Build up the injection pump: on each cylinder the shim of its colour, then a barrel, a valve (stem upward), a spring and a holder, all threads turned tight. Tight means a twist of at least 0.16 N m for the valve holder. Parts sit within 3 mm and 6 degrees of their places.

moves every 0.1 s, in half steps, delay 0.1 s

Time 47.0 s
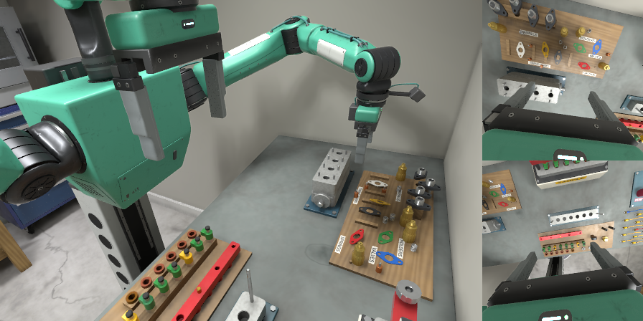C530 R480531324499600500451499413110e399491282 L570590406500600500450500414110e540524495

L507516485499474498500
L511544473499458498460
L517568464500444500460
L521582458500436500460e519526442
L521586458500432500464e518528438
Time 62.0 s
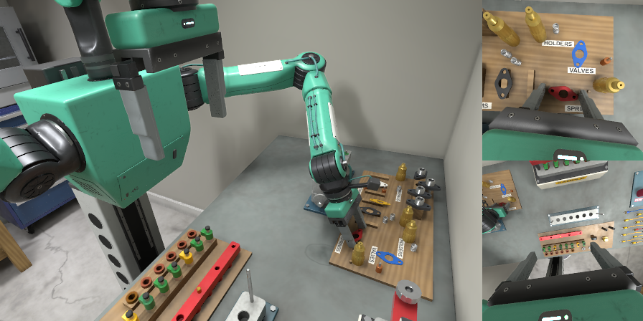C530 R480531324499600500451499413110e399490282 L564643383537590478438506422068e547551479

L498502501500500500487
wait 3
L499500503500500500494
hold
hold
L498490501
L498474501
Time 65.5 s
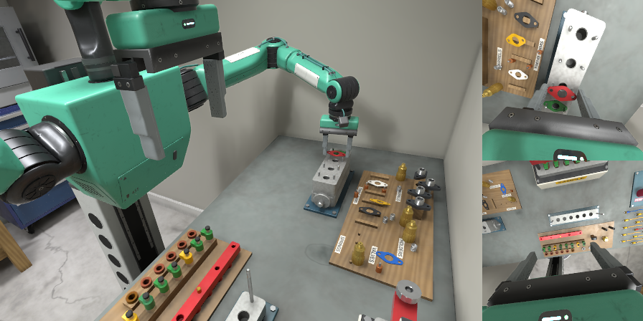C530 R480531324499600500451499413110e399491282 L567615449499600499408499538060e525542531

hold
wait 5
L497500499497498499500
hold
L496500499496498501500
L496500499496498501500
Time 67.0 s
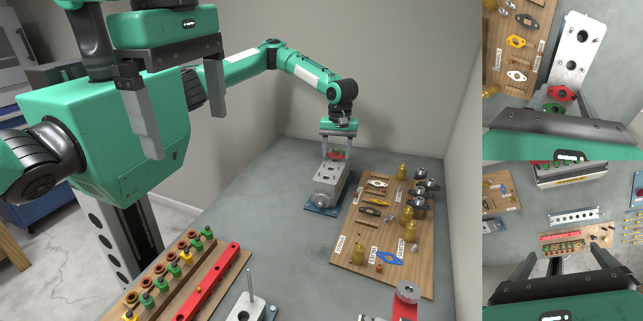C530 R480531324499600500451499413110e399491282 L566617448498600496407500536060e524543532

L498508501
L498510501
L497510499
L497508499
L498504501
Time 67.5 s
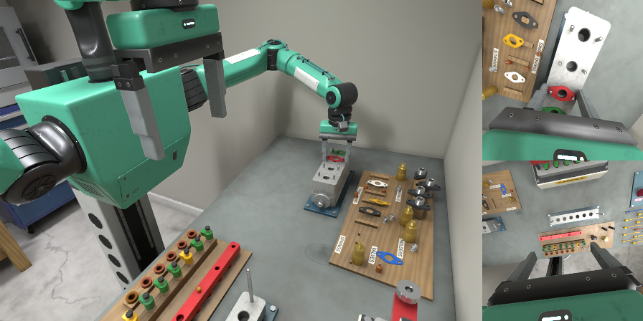C530 R480531324499600500451499413110e399491282 L566620448498600496407500536060e525544531

hold
hold
hold
L496500499500500500513
hold
hold
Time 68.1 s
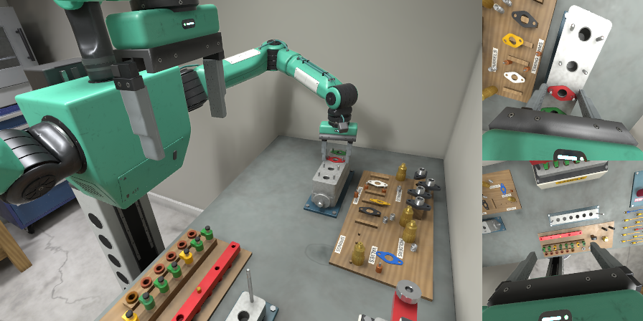C530 R480531324499600500451499413110e399491282 L567620448498600495407500536073e525544531

hold
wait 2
L497488499
L497476499
L497458499
L497448492499498498500
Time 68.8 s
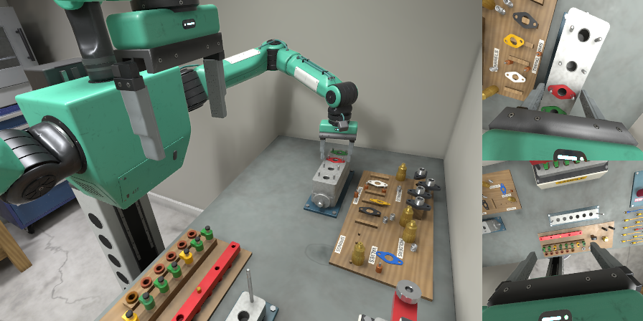C530 R480531324499600500451499413110e399491282 L566618448498600496407500536073e524544531

L499446475499490498500e512478481
L504456452500482500472e526470461
L509480426502472499500e543470436
L512506409502466499500e552476415
L511522400502464499500
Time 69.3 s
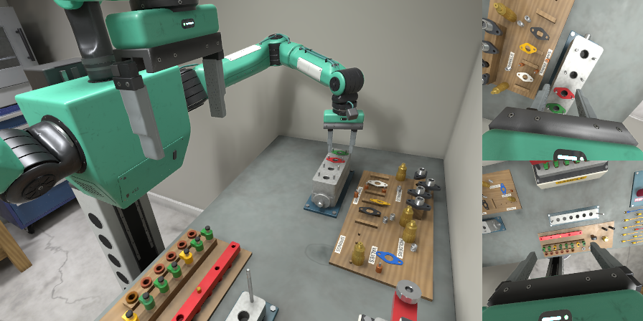C530 R480531324499600500451499413110e399491282 L568608439499600496403500524045e529538525

L511530400502462499500
L509532401500462500500
L509532401500462500500
L511532402500464500500e535502392
L511534402502464499500
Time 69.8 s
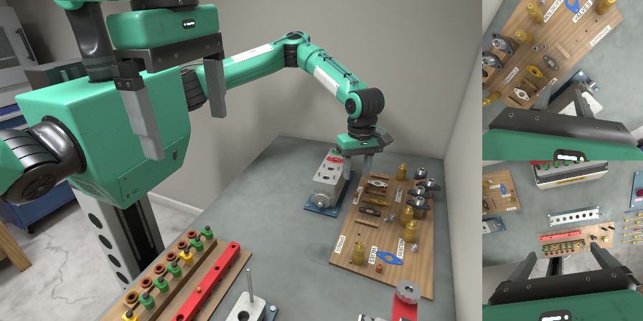C530 R480531324499600500451499413110e399491282 L571616412500600497401500490045e541537499

L511534402502462499500
L511532402500462500500
L511532402500462500500e511522394
L512534404500464500500e506526387
L512538409500466500500e500532394
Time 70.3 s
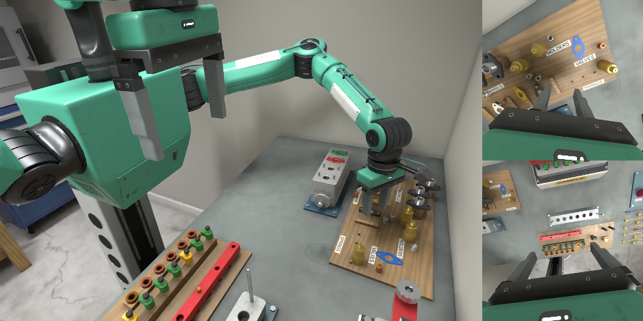C530 R480531324499600500451499413110e399491282 L574625385500600499410499456045e547540470

L509542418500470500500
L507542442499478498500
L503538467499486498500
L502528489
L500518500
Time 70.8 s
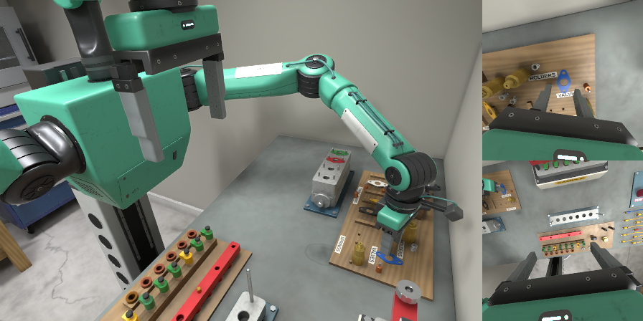C530 R480531324499600500451499413110e398491282 L576637366499600500423500436045e546548449

hold
L499500503500500500500
hold
hold
hold
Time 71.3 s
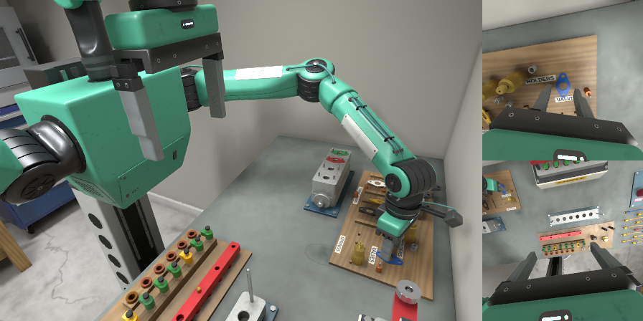C530 R480531324499600500451499413110e398491282 L577639366500600500424500435045e546550448

hold
L499498503
L499498504
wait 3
L500504500
L500512500
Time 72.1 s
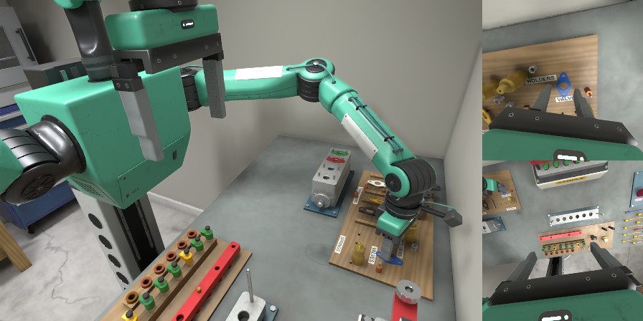C530 R480531324499600500451499413110e398491282 L577639366500600500424500436045e546550449

L499520498
L499522498
L498518501
L499512503e498508490
Le500504489
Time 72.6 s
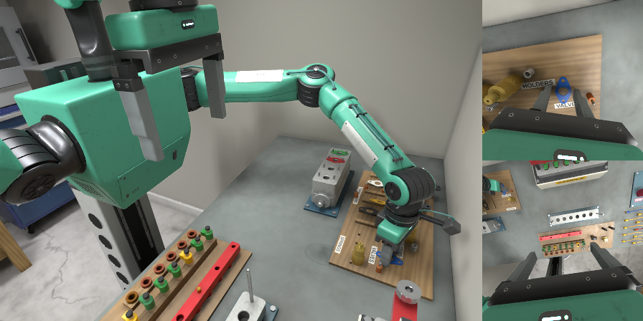C530 R480531324499600500451499413110e398491282 L577644366499600500424500435045e546554447

hold
hold
L498504501500500500482
hold
hold
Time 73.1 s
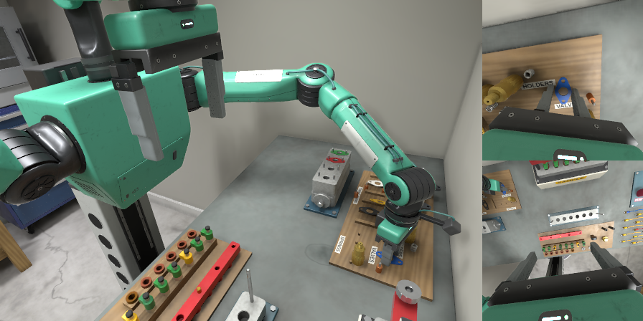C530 R480531324499600500451499413110e399491282 L577644366500600500424499435033e546553447

hold
hold
L499504503500500500494
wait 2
L499494503
L497480503
L497456510
L492438520500498500500e503462525
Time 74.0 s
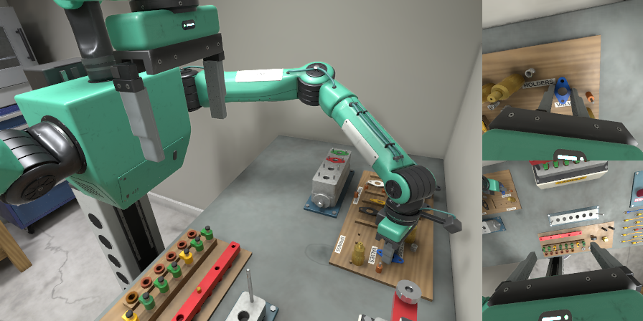C530 R480531324499600500451499413110e399491282 L577642366499600500424499436033e546553447

L488428543e504452547
L483430564500496500500e505450566
L481442581500494500500
L478454591501494502500
L475464596501494502500
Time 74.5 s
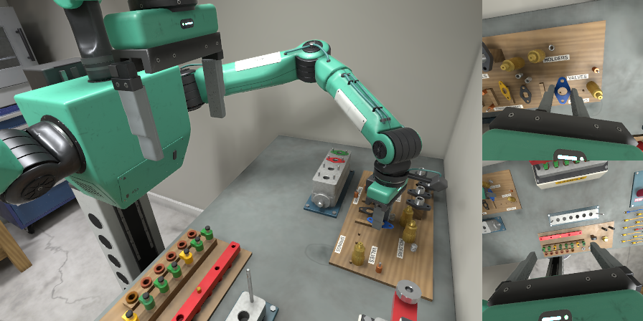C530 R480531324499600500451500413110e398491282 L574625381500600499426500433033e547540463

L475466596e489474593
L475464594500496500500e484474591
L475464594500494500500e480480590
L475466596503494501500
L475466596503494501500
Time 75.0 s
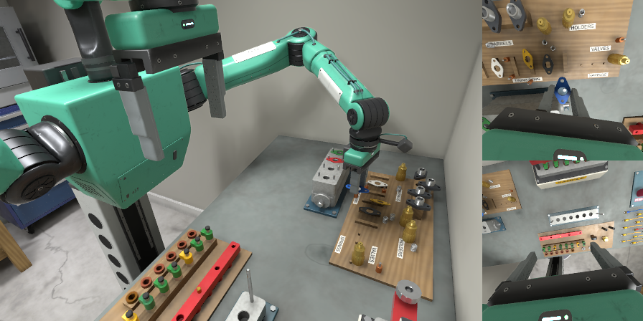C530 R480531324499600500451499413110e398491282 L568616406500600499429500429033e543533490

L475466596501494502500
L475468594501494502500
L476478592500494500500e460502583
L477490583e462508571
L483508557500496500500
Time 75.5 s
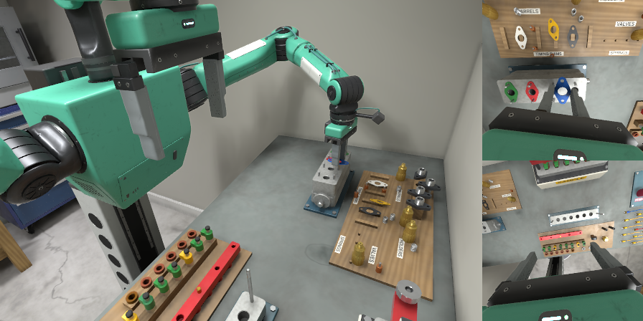C530 R480531324499600500451499413110e399491282 L562609431500600499433499426033e533533515

L491522533
L497524514
L497518503
L497510499
hold
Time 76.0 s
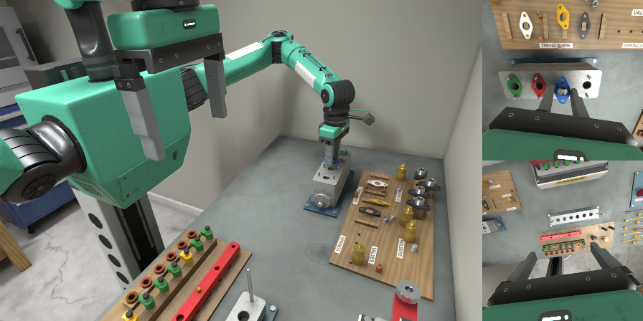C530 R480531324499600500451499413110e399491282 L560614437500600499434499425033e529536523

hold
hold
hold
hold
hold
L497498499
hold
L497498499
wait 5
L497500499
L497504499502500499500
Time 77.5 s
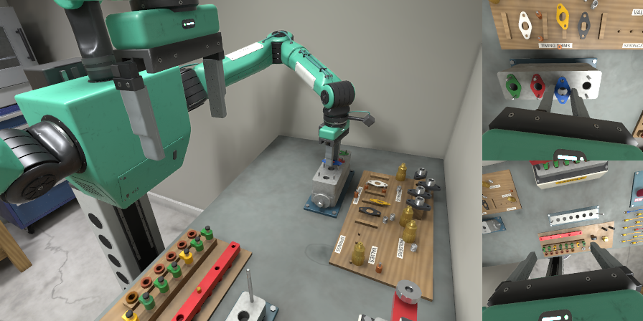C530 R480531324499600500451499413110e399491282 L560615437500600499434499425033e530536523

L496506499
L496506501
L498506501e504514499
L498508501e504522501
L498508501
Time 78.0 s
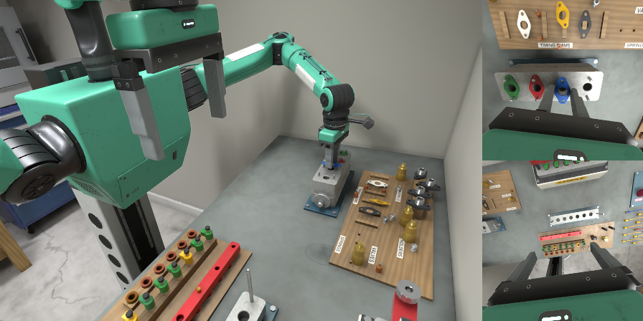C530 R480531324499600500451499413110e399491282 L560617437500600500434500425033e530537522

L498508501
L497508499
L497508499
L498506501
L498506501
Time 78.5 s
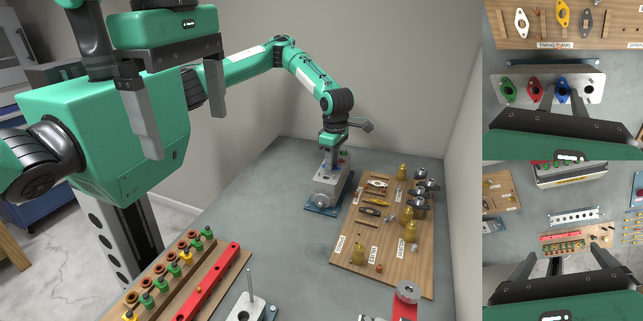C530 R480531324499600500451499413110e399491282 L560620437500600500434500425033e531540522

L498506501
hold
hold
L498498501
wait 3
L497498499500500500512
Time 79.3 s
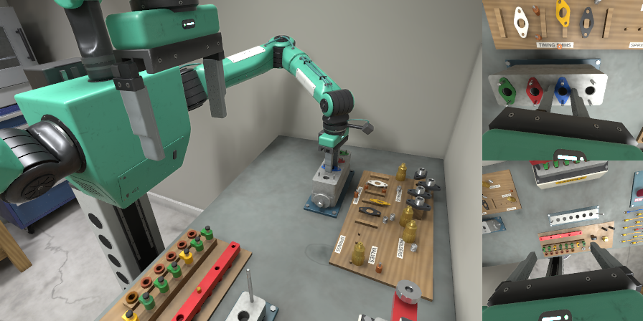C530 R480531324499600500451499413110e399491282 L560620437500600500434500425033e531540522

hold
hold
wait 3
L498488501
L501476497500498500500
L519474487497486503500
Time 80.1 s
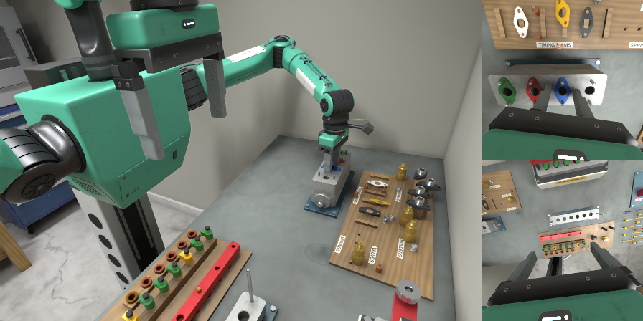C530 R480531324499600500451499413110e399491282 L560620437500600500434500425045e531540522

L542480474492472507500
L566496459488456509500
L582510449484444508500e530504449
L589522446481440507500e530508447
L590532448481442505500e528516447
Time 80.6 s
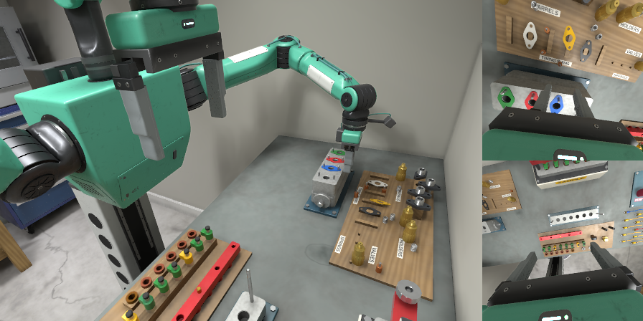C530 R480531324499600500451499413110e399491282 L573617429495599491460490409045e535540515

L578548452482448502500
L566560459485454499500
L542562474489470500500
L519556489493486498500
L505538496497494497500
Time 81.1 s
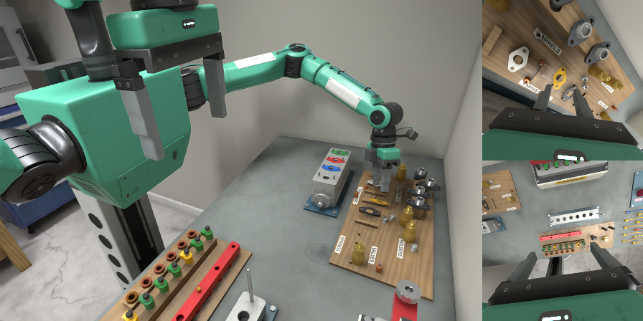C530 R480531324499600500451499413110e399491282 L592631417498597476502476403045e541547503

L500522500499498498500
L498508501
hold
hold
L497504499
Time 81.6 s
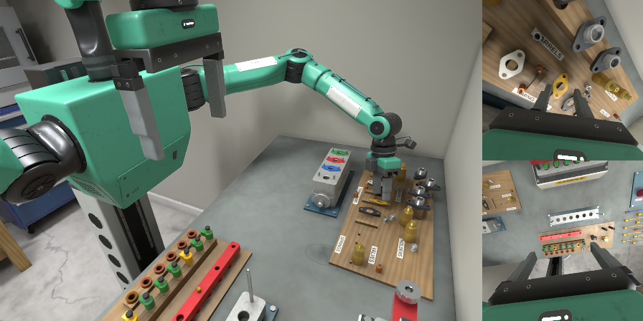C530 R480531324499600500451499413110e399491282 L593637417500597474504474403045e542550502

L497512499
L498520501
L500524500499502498500e504508488
L498520501
L498512501
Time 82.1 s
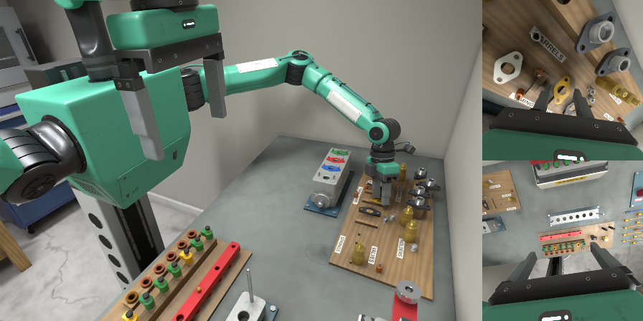C530 R480531324499600500451499413110e399491282 L594642417500597474503474403045e542552501

hold
hold
hold
L497504499500500500483
hold
hold
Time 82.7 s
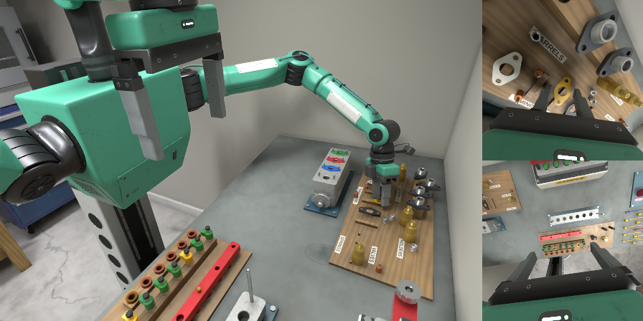C530 R480531324499600500451499413110e399491282 L594642417500597474503474403044e542552500

L498500501
hold
L498500501500500500494
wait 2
L498490501
L496476499
L489452500501502497500
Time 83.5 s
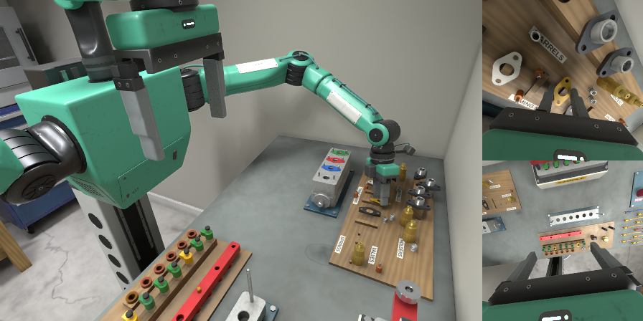C530 R480531324499600500451499413110e399491282 L594642417500597474503474403033e542552501

L478432504504506494500
L457420509507510491500e486452526
L436420512510514488500
L421428516514518484500
L412438517515520482500
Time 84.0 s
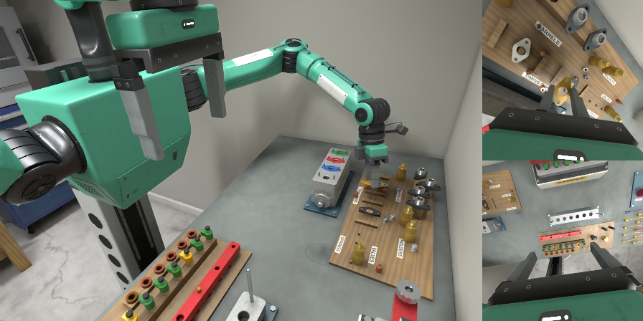C530 R480531324499600500451499413110e398491282 L583624419507598480493480402033e539542508

L406444517514520480500
L406448517514522480500e478472533
L409458518514522480500e482476526
L416472515510518481500e485482518
L438496512507514485500
